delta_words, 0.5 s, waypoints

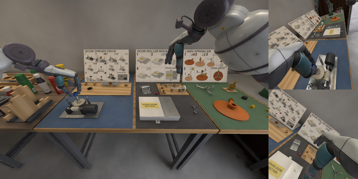R 213 170 484, 0 100 0, -8 0 100, 119, tips 21 -14 152, 30 130 154, 6 130 155. L -343 306 419, 14 98 -13, -77 3 -63, 7, tips 22 -37 153, 25 -72 154, 9 -55 79. Base. Head -5 34. Camera 430, 0 57 82, 100 0 0

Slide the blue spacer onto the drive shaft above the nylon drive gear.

R right 0t500500500 L down 34 near 1 close 7t501484495i502515494m500500500 B500500500 E499500
